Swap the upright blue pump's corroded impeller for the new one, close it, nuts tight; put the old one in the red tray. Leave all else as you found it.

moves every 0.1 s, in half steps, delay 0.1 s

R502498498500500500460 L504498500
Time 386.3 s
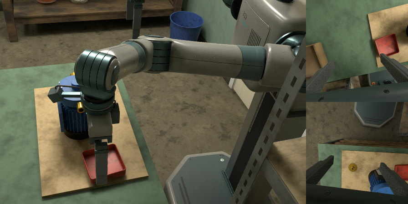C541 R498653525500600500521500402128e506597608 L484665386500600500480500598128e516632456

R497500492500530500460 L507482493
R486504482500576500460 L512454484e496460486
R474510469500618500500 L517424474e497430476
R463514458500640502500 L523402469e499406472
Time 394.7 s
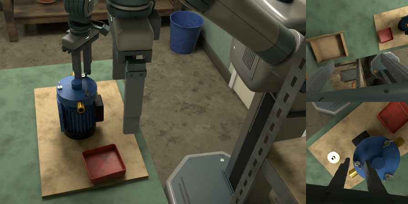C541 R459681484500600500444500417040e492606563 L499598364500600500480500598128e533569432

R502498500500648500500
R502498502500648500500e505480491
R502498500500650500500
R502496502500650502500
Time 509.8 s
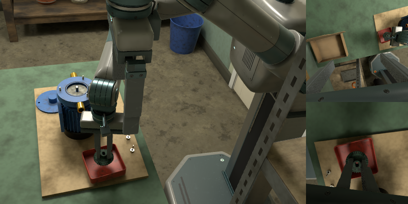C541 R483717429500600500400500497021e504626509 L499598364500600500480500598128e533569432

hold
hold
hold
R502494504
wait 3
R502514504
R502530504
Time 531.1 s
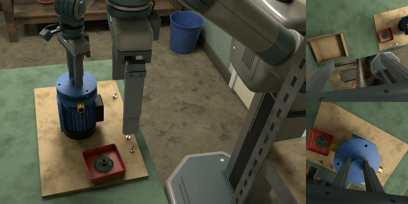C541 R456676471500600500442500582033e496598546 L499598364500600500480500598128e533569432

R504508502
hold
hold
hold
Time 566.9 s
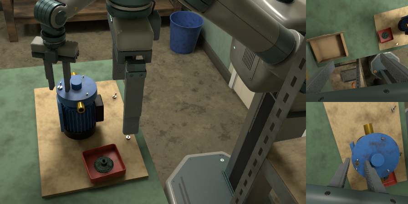C541 R443681467500600500600500499040e496606533 L499598364500600500480500598128e533569432

R502498504498362500500
R502498504500362500500
R502498504500362502500
R504498502500362502500
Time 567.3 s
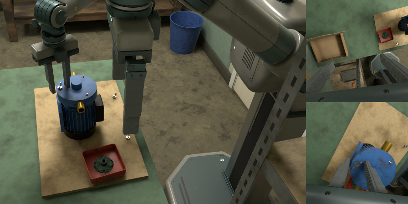C541 R443681467500600500578500562040e496608535 L499598364500600500480500598128e533569432

R504498502500362500500
R504498502500362500500
R502498502500362500500
R502498502500362500500
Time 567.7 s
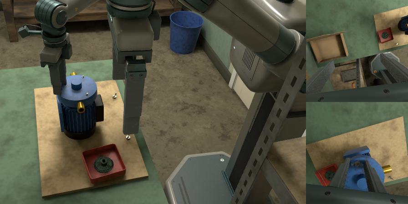C541 R443681467500600500503500600040e495610535 L499598364500600500480500598128e533569432

R502496502500370500500
R502498504500406500500
R502498504500446500460
R502498504
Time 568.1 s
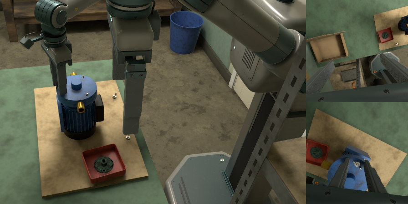C541 R443681467500600500444500583040e495611535 L499598364500600500480500598128e533569432

hold
hold
hold
hold
R504498502498536500500
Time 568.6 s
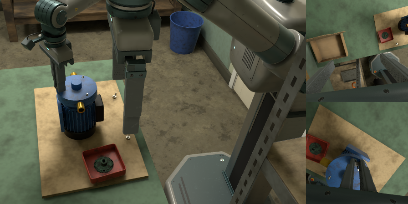C541 R443681467500600500436500577013e495612535 L499598364500600500480500598128e533569432

R504498502498572500500e501496488
R504498502498600500500
R504498502500608500500
R504498502500612500500
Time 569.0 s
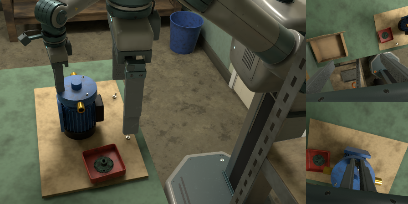C541 R443681467500600500469500595013e495610535 L499598364500600500480500598128e533569432

R504498502500608500500
R502498502500580500500
hold
hold
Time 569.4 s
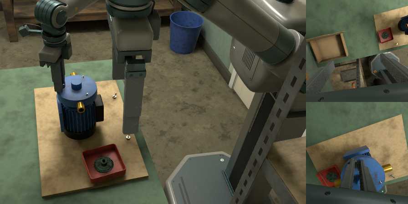C541 R443681467500600500520500598013e495609535 L499598364500600500480500598128e533569432

R502498502500510500500
hold
hold
hold
R504498502500504500527
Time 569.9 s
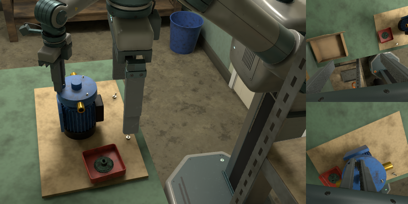C541 R443681467500600500524500597013e495609535 L499598364500600500480500598128e533569432

hold
hold
hold
R502490504
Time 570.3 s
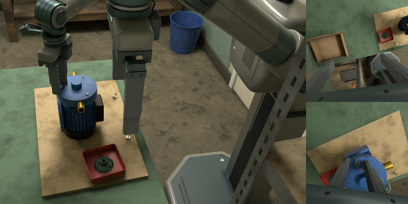C541 R443681467500600500525500597040e495609535 L499598364500600500480500598128e533569432

R502476504
R502460504
R502448502
R516444500498490500500
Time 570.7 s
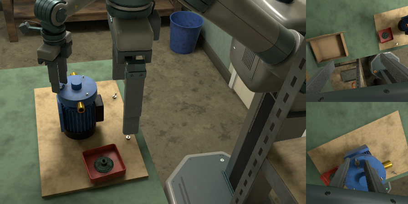C541 R443679467500600500526500597040e496608535 L499598364500600500480500598128e533569432

R542448499500472500500
R578462497500454500500
R612476493500442500500
R638490490500438500500
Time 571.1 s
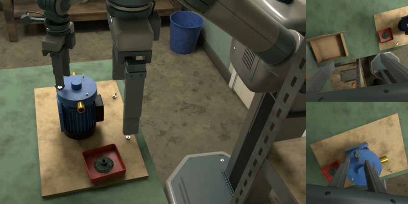C541 R446671466500600500518500598040e496602537 L499598364500600500480500598128e533569432

R654498490500436500500
R658508488500436498500e500482532
R656526488500436498500
R644552489500438498500
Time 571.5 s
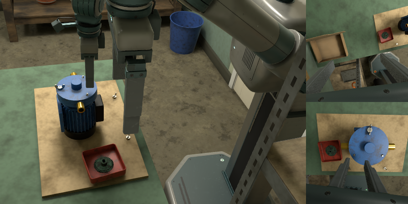C541 R471670464499600500479500598040e496597546 L499598364500600500480500598128e533569432

R628582491500438498500
R606610494500438498500
R582630495500436498500
R560642497500436498500
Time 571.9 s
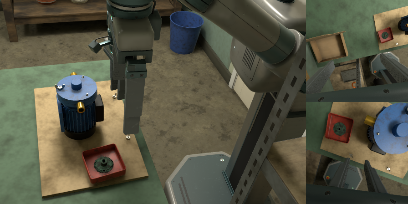C541 R490678463499600500450499587040e495600547 L499598364500600500480500598128e533569432

R542648497500436498500
R528644499500440498500
R518632500500448498500e494584485
R510612503500462500500e498572482
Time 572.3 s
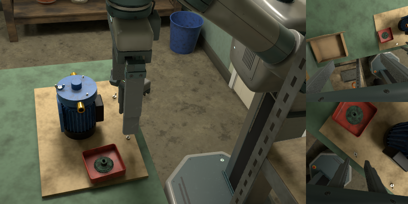C541 R499702462500600500423500563040e492616544 L499598364500600500480500598128e533569432

R506590501
R504562502
R502536502
hold
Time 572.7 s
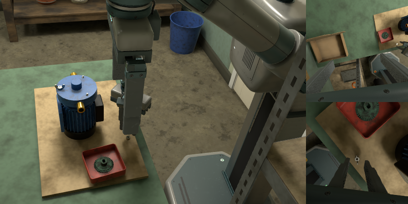C541 R501721462500600500411500546040e492626542 L499598364500600500480500598128e533569432

hold
hold
hold
R500512502500498500500
R500526504500496500500
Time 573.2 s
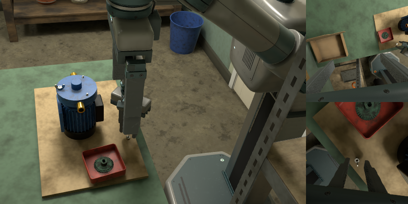C541 R501723462500600500411500546040e492627541 L499598364500600500480500598128e533569432

R500538504
R502536504
R502526502
hold
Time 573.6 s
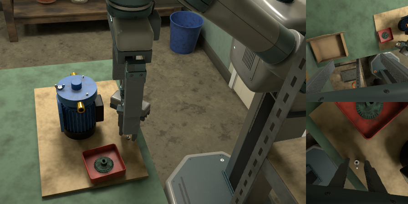C541 R501728462500600500410500544040e492630541 L499598364500600500480500598128e533569432

hold
hold
R502498502500500500460
hold
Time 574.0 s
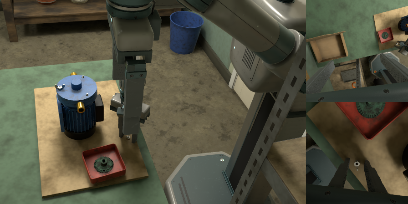C541 R501730462500600500410500544040e492632541 L499598364500600500480500598128e533569432

hold
hold
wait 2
R500480502
R500460502
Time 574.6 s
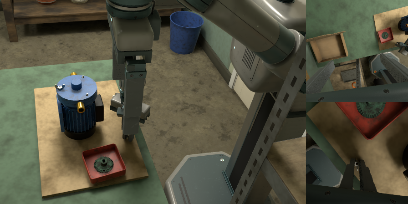C541 R501730462500600501410500544013e492632540 L499598364500600500480500598128e533569432

R500430502498490500500
R502408504500476500500
R502384502500438500500
R498366502500400500500
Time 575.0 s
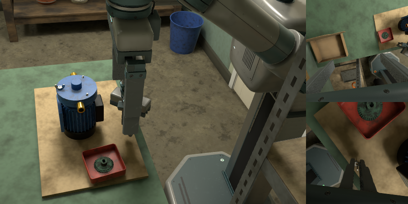C541 R501722462500600500408500540013e492626542 L499598364500600500480500598128e533569432

R494356503500374500500
R490352503502364500500
R482354502502362500500
R474358501502362500500
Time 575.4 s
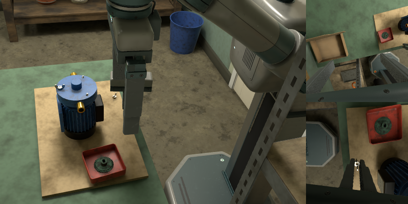C541 R500699462499600500402499481013e492614545 L499598364500600500480500598128e533569432

R460368503502366500500
R444386502500372500500
R430402504500378500500
R414430504500382500500
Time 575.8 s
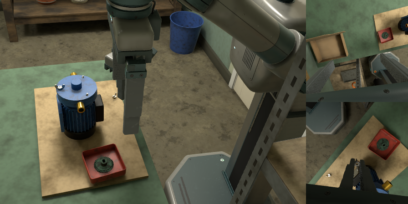C541 R494678462500600500442500418013e494605547 L499598364500600500480500598128e533569432

R404460503500386500500
R398486504500388500500
R406506503500386502500
R416520502500382502500
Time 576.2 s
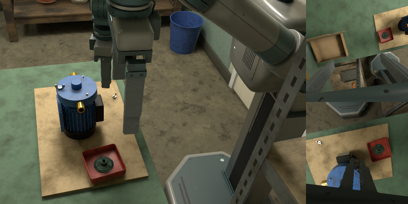C541 R479669462501600500503500400013e494606546 L499598364500600500480500598128e533569432

R438536501500392502500
R460544503500412502500
R480540502498440502500
R494526503
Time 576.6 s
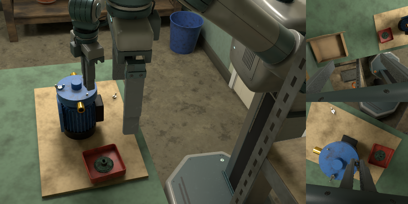C541 R467674462501600500559500420013e493611542 L499598364500600500480500598128e533569432

hold
R502502502500496502500
R502500502
hold
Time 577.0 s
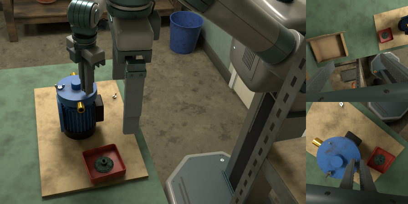C541 R466677462500600500570500429013e493614543 L499598364500600500480500598128e533569432

hold
R502502502
R502506502
R502510502
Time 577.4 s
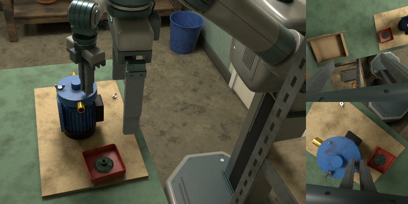C541 R466677462500600500570500429013e493614543 L499598364500600500480500598128e533569432

R502512502
R502512502
R502512502
hold
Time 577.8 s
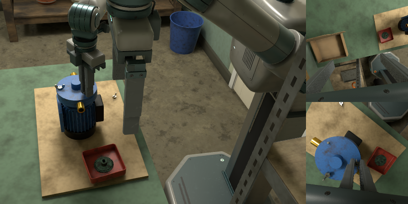C541 R466680462500600500570500429013e493615543 L499598364500600500480500598128e533569432

hold
R502502502500546500500
R502502502500592500500
R502504502500632500500
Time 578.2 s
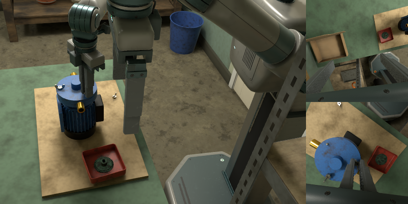C541 R466680462500600500562500422013e493615543 L499598364500600500480500598128e533569432

R502504502498644500500
R502504502498648500500e502490500
R502504502498650500500
R502504502500650500500
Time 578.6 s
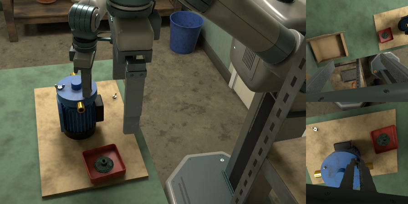C541 R466680462499600500488500401013e493614543 L499598365500600500480500598128e533569432

R502504502500650500500
R502504502500650500500
R502504502498650500500
R502504502498652500500
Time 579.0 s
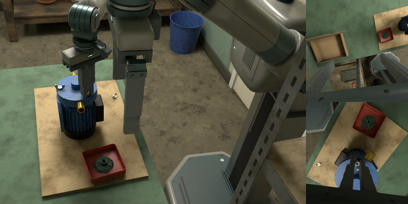C541 R466680462500600500419500442013e493612542 L499598364500600500480500598128e533569432

R502504502498650500500
R502504500500650500500
R502504500500650500500
R502504500500650500500
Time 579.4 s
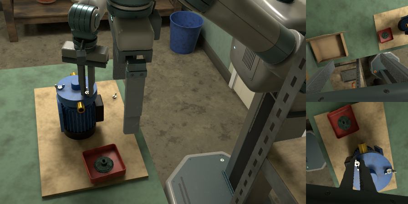C541 R466680462500600500402500522013e493610543 L499598364500600500480500598128e533569432

R502504500498650500500
R500504500500650500500
R500504502500652500500e505482493
R500504502500652500500
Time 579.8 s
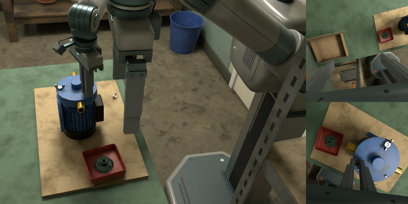C541 R466680462500600500450500587013e494608542 L499598365500600500480500598128e533569432

R500504502500650502500
R500504502500650502500
R500504502500652500500
R500504502500656500500
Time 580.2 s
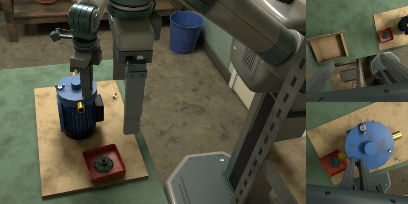C541 R466680462500600500531500595013e495604542 L499598364500600500480500598128e533569432

R500504502500658500500
R500504502500652500500
R500504502500620500500
R500504502500582500500
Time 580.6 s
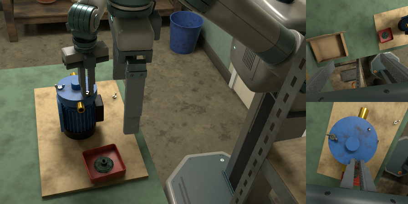C541 R466680462500600500592500538013e496601541 L499598364500600500480500598128e533569432

R500504502500554500500
R502504504500540500500
R502504504500536502500
R502504504500534500500
